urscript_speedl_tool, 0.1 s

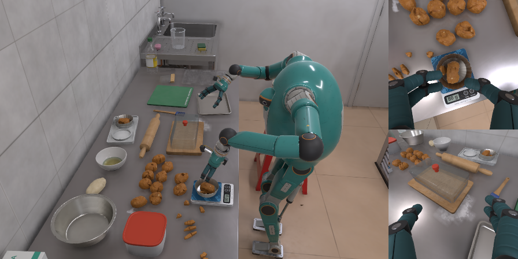R 76 926 1652, -67 62 -42, -53 1 85, 120, tips 0 -69 146, 12 68 147, -12 68 147. L 56 948 1049, -30 94 15, 45 0 89, 36, tips 0 27 129, 12 -26 131, -12 -26 131. Base. Camera 1078, 0 56 83, 100 1 0

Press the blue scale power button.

speedl(in_tool([0.000, 0.000, 0.000, 0.00, 0.00, 0.00]), a=5) # right
rq_move(14) # right
set_thumb([0.000, 0.000, 0.000]) # right
set_index([0.000, 0.000, 0.000]) # right
set_middle([0.000, 0.000, 0.000]) # right
speedl(in_tool([-0.058, 0.015, -0.038, 0.10, 0.10, -0.24]), a=5) # left
rq_move(143) # left
set_thumb([0.000, 0.051, 0.060]) # left
set_index([0.000, -0.082, 0.080]) # left
set_middle([0.000, -0.078, 0.080]) # left
set_base([0.000, 0.000, 0.00])
